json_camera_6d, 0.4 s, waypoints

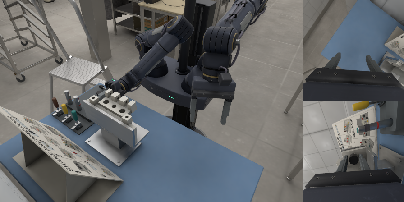R -223 12 868, -60 53 -60, 10 79 60, 35. L 167 52 616, -4 93 37, -99 -8 8, 80. Base. Camera 710, 0 -75 -66
{"right": {"position": [-0.223, 0.012, 0.868], "rotation": [-0.796, -0.297, 0.527, 0.100, 0.794, 0.599], "gripper": 0.035}, "left": {"position": [0.167, 0.052, 0.616], "rotation": [-0.107, 0.360, -0.927, -0.993, -0.077, 0.085], "gripper": 0.080}, "base": [0.000, 0.000, 0.000]}

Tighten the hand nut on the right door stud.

{"right": {"position": [-0.222, 0.011, 0.868], "rotation": [-0.582, -0.803, -0.126, -0.551, 0.276, 0.787], "gripper": 0.021}, "left": {"position": [0.167, 0.052, 0.616], "rotation": [-0.107, 0.359, -0.927, -0.993, -0.077, 0.085], "gripper": 0.080}, "base": [0.000, 0.000, 0.000]}
